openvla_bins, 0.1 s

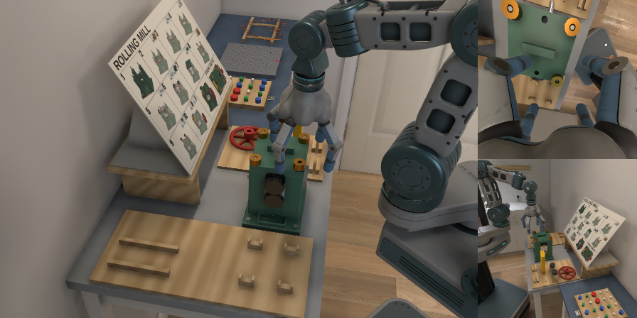R 131 -18 1039, 0 77 63, 74 43 -52, 118, tips 0 -68 158, 68 0 158, 0 69 158, -68 0 158. Base. Camera 849, 0 -77 -63

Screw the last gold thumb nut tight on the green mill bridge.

128 128 128 128 128 128 155 128 131 128 124 128 128 128 124 128 131 128 128 128 128 128
